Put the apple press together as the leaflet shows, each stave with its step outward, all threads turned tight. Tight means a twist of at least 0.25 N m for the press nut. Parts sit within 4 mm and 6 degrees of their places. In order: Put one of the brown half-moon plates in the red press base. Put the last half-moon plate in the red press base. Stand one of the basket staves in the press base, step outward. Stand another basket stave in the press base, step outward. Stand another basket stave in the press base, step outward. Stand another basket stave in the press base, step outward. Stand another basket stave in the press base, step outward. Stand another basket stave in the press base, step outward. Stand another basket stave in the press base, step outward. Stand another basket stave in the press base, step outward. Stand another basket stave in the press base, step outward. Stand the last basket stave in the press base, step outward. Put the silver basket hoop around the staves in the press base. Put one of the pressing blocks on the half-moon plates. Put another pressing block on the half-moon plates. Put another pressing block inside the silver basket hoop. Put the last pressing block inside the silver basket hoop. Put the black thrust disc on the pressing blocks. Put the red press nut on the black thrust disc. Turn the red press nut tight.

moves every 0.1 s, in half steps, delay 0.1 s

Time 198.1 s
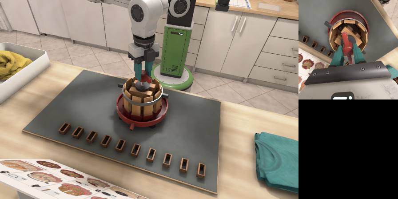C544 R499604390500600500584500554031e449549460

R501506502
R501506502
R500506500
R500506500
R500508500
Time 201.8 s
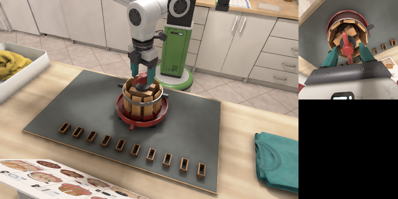C544 R499606389502600500577498436069e450542461

hold
hold
hold
R476500494500494500500
R442500484500486500500
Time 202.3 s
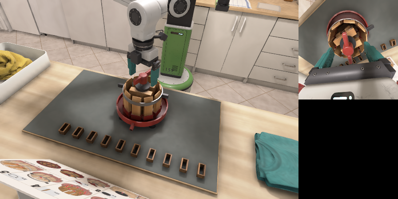C544 R498606390502600500578499437093e450542461

R420500486500480500500
R419500497500478500500
R430500519500478503500e488506544
R445500541500480503500e488498557
R467500557500480503500
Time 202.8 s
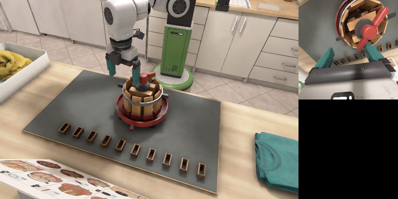C544 R480606390501600500588499452094e447546468

R493500560500480500500
R521500556500480500500
R543500545500478500500
R561500522500478500500
R568500497500480500500e506492464
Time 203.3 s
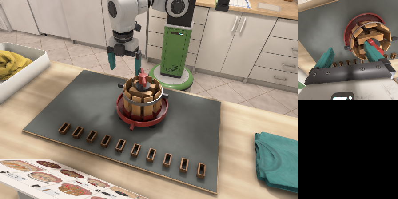C544 R483607403501600500595499469093e445546481

R564500470500480500500e511492439
R554502447500478500500e514498423
R532500429500478500500
R508500420500478500500
R481500425500480500500
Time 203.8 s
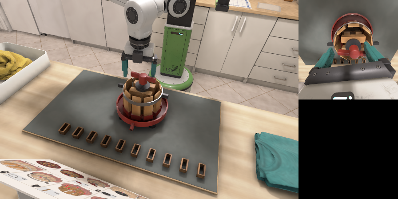C544 R495607392500600500599500488093e448546465

R459500435500480500500
R441500455497480500500e503510487
R431500477497480500500
R430500507498480501500
R440500532500480500500
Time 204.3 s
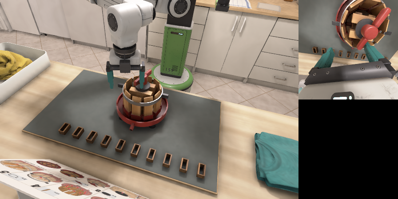C544 R483607379501600500600499507094e450549458

R463500549500480500500
R488500560500478500500e487498556
R515500558500478500500
R540500550500480500500
R558500532500480500500
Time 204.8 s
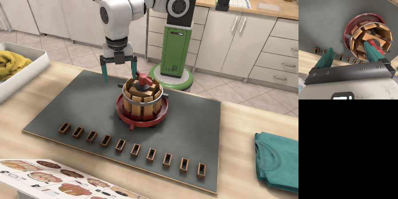C544 R480607393501600500596500528093e445551472

R571500511501478502500
R574500482500478500500e513494447
R568500456500478500500e519492429
R547500437502480499500
R525500424502480499500
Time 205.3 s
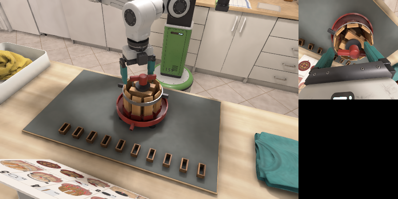C544 R495607389500600500590500544093e448550463

R498502423500480500500
R475500430497480500500
R453500448497480500500
R437500469500480500500e498506501
R436500496500478500500e490504522
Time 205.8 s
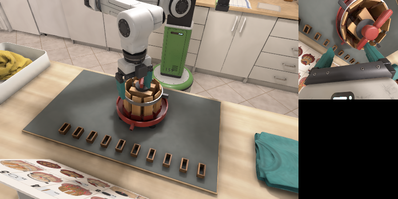C544 R491608373500600500580499560094e452553449

R440500522498478501500e484500537
R458500543498480501500e478504552
R479500559500480500500e478504561
R509500563500478500500e483502551
R535500560500478500500e488502539
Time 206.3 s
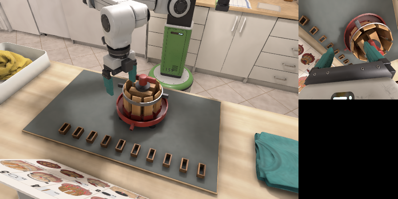C544 R480608381500600500567500574093e448554459

R557500543500480500500e496500514
R572500526503480500500e504498486
R568500506501484502500e508494472
R552500493500492500500e511494467
R529500491
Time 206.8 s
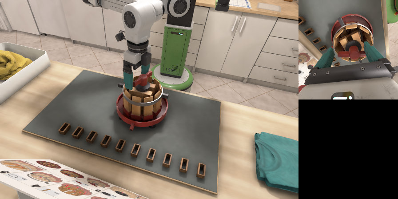C544 R495608389499600500554500584093e448554461

hold
hold
hold
R522500474500492500500
R539500447500482500500
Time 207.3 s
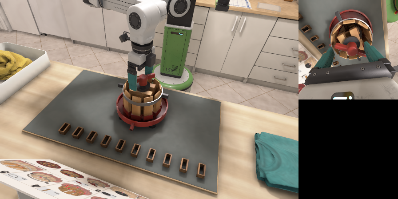C544 R497608387500600500553500585094e449553459

R533500428500478500500
R508500425500480500500
R480500433500480500500e521504459
R458500447500480500500e510502481
R443500472500478500500e497504505
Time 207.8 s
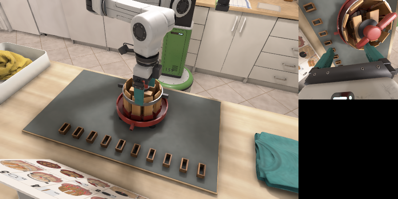C544 R500608370500600501536499593094e455555443

R438500497500478500500
R444500526498480501500
R459500548497480500500
R483500561500478500500
R507500567500478500500e480498551
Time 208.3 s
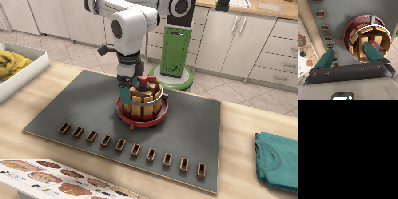C544 R487609376500600500516500599093e450557453

R536500564500478500500e487494537
R556500555500478500500
R574500529502480499500
R580500506502480499500
R576500478500478500500
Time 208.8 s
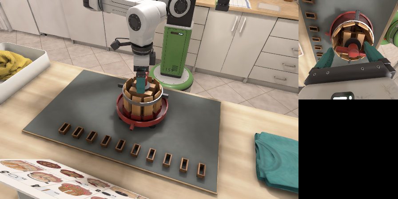C544 R499609386500600500498500600093e449556457

R563500457500478500500e532496432
R541502440500480500500e536496431
R517500431500480500500e532500442
R489500434500480500500
R466500447500480500500
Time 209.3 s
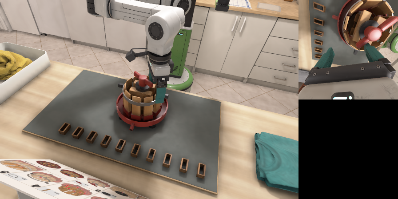C544 R510609373500600500479499598094e456556441

R449500470500480500500
R440500493499478498500
R440500522497478500500
R449500545498480501500e469498557
R473500564500480500500
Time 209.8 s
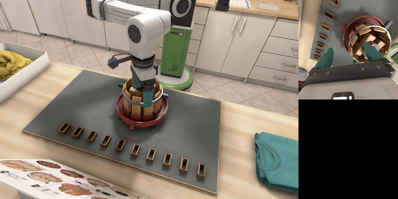C544 R497609371500600500460500592093e455559443

R496500574500478500500
R525500573500478500500
R547500565501478502500
R566500544503480500500e504494492
R573500522502480499500e512490471
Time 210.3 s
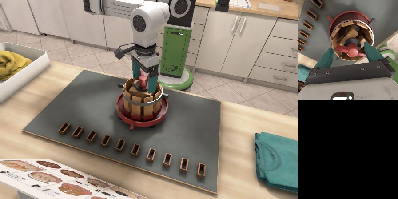C544 R501610388499600500443500582093e449560456

R564500501
R537500495500496500500
R495498507
R460500523500500500476
R443500516
